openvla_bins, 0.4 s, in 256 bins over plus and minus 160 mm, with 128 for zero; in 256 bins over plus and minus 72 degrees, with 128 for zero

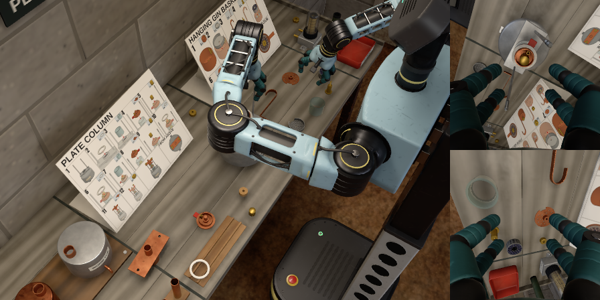R 303 -267 1675, -19 38 90, -81 -59 8, 58, tips 19 -37 131, 19 37 131, -19 37 131, -19 -37 131. L 58 -172 1431, -1 57 82, -100 -7 4, 55, tips 19 36 131, 19 -36 131, -19 -35 131, -19 36 131. Base. Camera 1358, 0 -58 -82

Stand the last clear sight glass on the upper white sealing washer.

141 166 138 126 130 139 133 128 128 128 128 128 128 128 128 128 128 128 128 100 169 95 141 118 135 128 128 128 128 128 128 128 128 128 128 128 128 128 128 128 128
